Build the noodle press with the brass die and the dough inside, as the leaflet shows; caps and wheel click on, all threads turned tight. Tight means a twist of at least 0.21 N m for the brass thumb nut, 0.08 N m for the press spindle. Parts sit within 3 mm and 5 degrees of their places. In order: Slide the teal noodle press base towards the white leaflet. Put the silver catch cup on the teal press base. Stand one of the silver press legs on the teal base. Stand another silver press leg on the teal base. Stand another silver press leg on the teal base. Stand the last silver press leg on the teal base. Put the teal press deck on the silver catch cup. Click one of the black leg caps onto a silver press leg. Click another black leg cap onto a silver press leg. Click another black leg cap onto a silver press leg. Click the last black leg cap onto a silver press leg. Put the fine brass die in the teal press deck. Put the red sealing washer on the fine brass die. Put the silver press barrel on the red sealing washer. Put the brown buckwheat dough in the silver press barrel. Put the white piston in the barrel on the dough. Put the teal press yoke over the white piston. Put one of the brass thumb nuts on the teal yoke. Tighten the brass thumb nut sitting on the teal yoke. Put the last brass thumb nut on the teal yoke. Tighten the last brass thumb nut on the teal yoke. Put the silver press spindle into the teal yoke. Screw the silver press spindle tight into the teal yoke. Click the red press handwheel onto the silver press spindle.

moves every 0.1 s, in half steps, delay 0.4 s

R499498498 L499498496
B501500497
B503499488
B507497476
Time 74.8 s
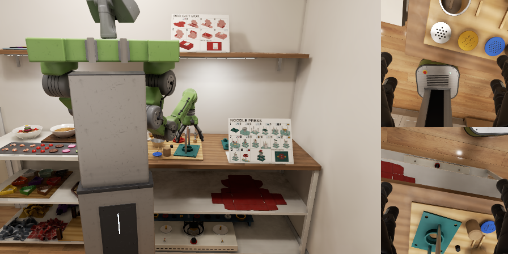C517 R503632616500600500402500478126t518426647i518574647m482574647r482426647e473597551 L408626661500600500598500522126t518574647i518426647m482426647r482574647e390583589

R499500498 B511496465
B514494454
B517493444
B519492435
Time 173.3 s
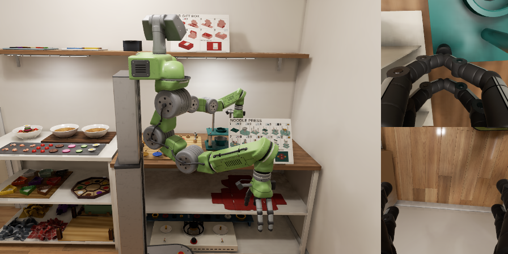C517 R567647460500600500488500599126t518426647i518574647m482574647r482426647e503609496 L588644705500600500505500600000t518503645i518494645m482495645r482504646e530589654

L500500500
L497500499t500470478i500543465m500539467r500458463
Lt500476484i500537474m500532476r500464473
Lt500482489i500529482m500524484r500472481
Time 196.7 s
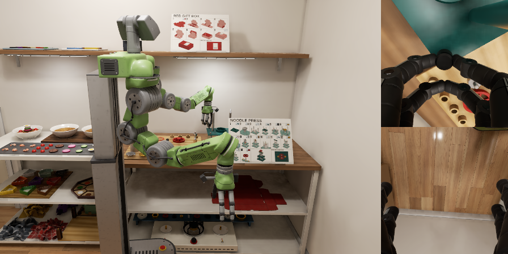C517 R536647472500600500488500599126t518426647i518574647m482574647r482426647e473609509 L536646736500600500447500415013t518514645i518485645m482496641r482505641e489593676

L496550495
L496550495
L497546497
L497530499
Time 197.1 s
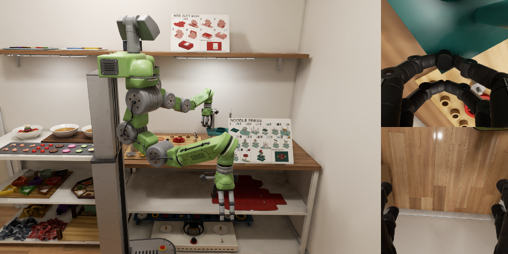C517 R536647472500600500488500599126t518426647i518574647m482574647r482426647e473609509 L536650737501600500447501415013t518514645i518485645m482496641r482505641e489594676

L497514499
L497500497
L498490496
L498488496
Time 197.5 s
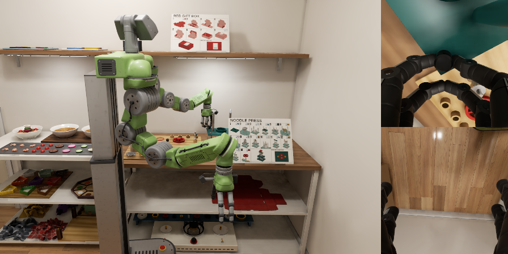C517 R535647471500600500488500599126t518426647i518574647m482574647r482426647e473609509 L536651736503600501447502415012t518513644i518484645m482496641r482505641e488594676

hold
hold
hold
L498496496t500472484i500540475m500529479r500470480
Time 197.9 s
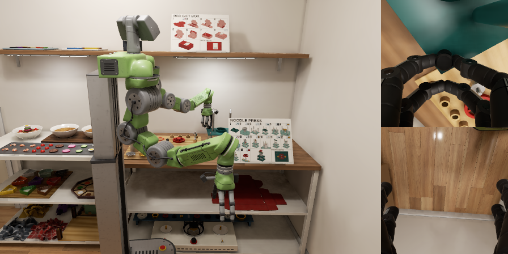C517 R536647472500600500488500599126t518426647i518574647m482574647r482426647e473609509 L536650736501600500447500415013t518514645i518485645m482496641r482505641e489595676

L498498496t500490496i500516494m500511495r500489495
Lt500501500i500500501m500500501r500500501
L497496497t500501500i500499500m500499500r500501500
L497474497t500502499i500499499m500499499r500501499
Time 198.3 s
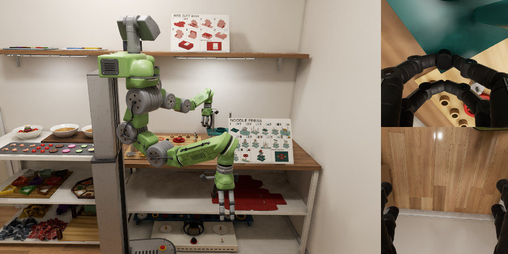C517 R536647472500600500489500599126t518426647i518574647m482574647r482426647e473609509 L536650736500600500447500415013t518514645i518485645m482496641r482505641e489595676

L497448497500502500500t500502500i500499499m500499499r500501499
L492424497502506499500t500506500i500496499m500493501r500507501
L481422493500514500500t500512501i500489500m500482503r500517503
L466436489498524501500t500517501i500484501m500476504r500523504
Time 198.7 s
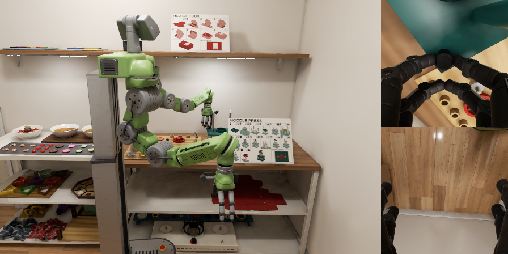C517 R536647472500600500488500599126t518426647i518574647m482574647r482426647e473609509 L536649736500600500447500415018t518516645i518482647m482494643r482507643e489594676

L455456487499532503500t500512501m500479503r500520503
L448480486499538503500m500486502r500513502
L445496485498540501500r500507501
L442510484498540501500t500501500
